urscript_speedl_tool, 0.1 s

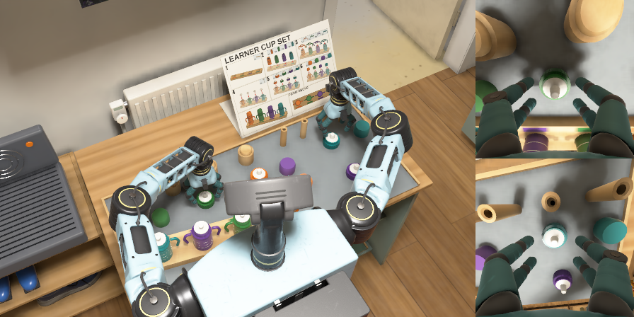R 289 1307 1081, 0 100 0, 96 0 29, 60, tips 19 -38 131, 19 38 131, -19 38 131, -19 -38 131. L -141 1343 849, 0 100 -1, 96 0 28, 60, tips 19 38 131, 19 -38 131, -19 -38 131, -19 38 131. Base. Camera 1403, -2 81 59, 100 3 0

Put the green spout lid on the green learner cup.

speedl(in_tool([0.000, 0.000, 0.000, 0.00, 0.00, 0.00]), a=5) # right
rq_move(118) # right
set_thumb([0.000, 0.000, 0.000]) # right
set_index([0.000, 0.000, 0.000]) # right
set_middle([0.000, 0.000, 0.000]) # right
set_ring([0.000, 0.000, 0.000]) # right
speedl(in_tool([0.000, -0.001, 0.069, 0.00, 0.00, 0.00]), a=5) # left
rq_move(118) # left
set_thumb([0.000, 0.000, 0.000]) # left
set_index([0.000, 0.000, 0.000]) # left
set_middle([0.000, 0.000, 0.000]) # left
set_ring([0.000, 0.000, 0.000]) # left
set_base([0.000, 0.000, 0.00])
